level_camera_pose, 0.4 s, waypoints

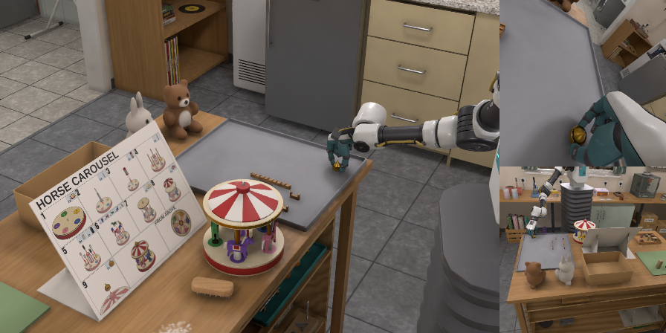R 255 1035 1639, 0 100 0, -52 0 85, 15, tips 15 24 124, 15 66 125, 6 43 74, -10 40 66, -22 39 60. Base. Camera 1860, 0 54 84, 100 0 0
R564759660500600500448500585015t500500500i500500500m500500500r500500500l500500500 B500500500

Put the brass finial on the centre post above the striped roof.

R564758660500600500448500585000t501515496i502485496m500500495r500500495l502501495
